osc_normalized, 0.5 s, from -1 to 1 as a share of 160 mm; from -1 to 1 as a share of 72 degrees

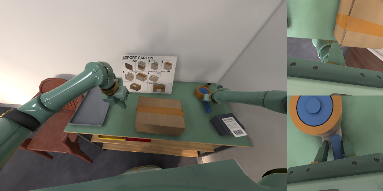R 520 -553 23, 45 -20 -87, -40 -92 1, 36. L 410 58 224, -5 -25 -97, -22 -94 25, 0. Base. Head -7 50. Camera 128 -10 633, 64 -8 -77, -12 -99 0

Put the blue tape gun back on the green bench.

[0.004, 0.005, -0.002, 0.007, 0.012, 0.002, 1.00, 0.000, 0.000, 0.000, 0.000, 0.000, 0.000, 1.00, 0.000, 0.000, 0.000, 0.000, 0.000]
